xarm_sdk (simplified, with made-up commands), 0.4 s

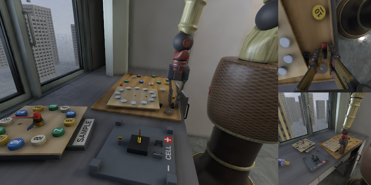R 366 198 33, 0 0 -100, -99 -14 0, 14. Base. Camera 300 835 334, 34 -86 -39, -92 -38 5
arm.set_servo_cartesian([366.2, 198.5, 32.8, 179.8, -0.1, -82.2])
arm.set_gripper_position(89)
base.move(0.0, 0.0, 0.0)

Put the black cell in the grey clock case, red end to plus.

arm.set_servo_cartesian([366.3, 204.1, 58.8, 179.8, -0.1, -82.2])
arm.set_gripper_position(0)
base.move(0.0, 0.1, 0.0)
